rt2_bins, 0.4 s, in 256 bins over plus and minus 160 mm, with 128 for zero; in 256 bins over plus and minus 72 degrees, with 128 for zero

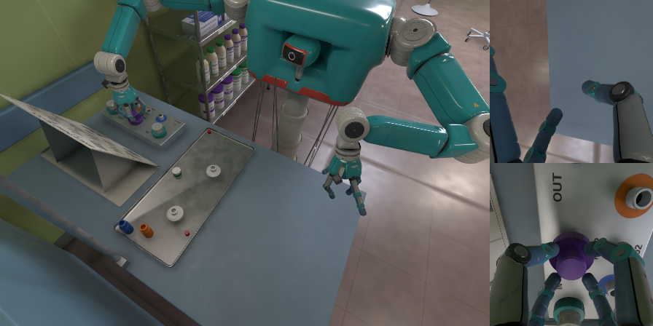R 420 -538 931, 0 1 -100, -69 72 0, 41, tips 0 -27 123, 28 0 123, 0 27 123, -27 0 123. L 418 272 993, 27 28 -92, 66 -75 -4, 36, tips 0 25 124, 96 0 108, 0 -24 123, -96 0 108. Base. Camera 847 161 1578, -54 -25 -81, -46 88 3

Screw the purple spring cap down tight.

0 128 128 128 128 128 191 198 128 135 128 123 128 128 128 123 128 134 128 128 128 128 128 128 128 128 182 128 128 128 128 128 128 128 128 128 128 128 128 128 128 128
